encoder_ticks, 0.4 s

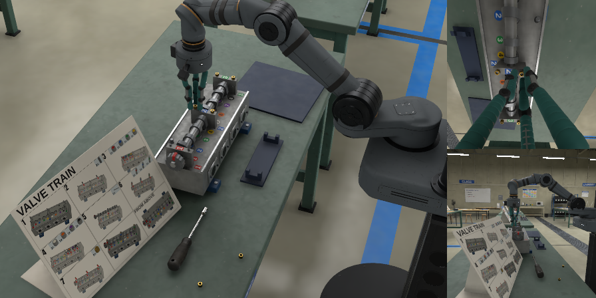R joints -26 31 47 60 -25 87 13, 667 23 175, 0 0 -100, 69 72 0, 17. Torso joints 756. Base. Camera 57 1404 1320, 27 -70 -66, -93 -36 1
1756,2403,2583,2726,1758,3041,2192,17,756,0,0,2048

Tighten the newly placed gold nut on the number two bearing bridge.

1842,2289,2553,2787,1772,3000,1636,17,756,0,0,2048
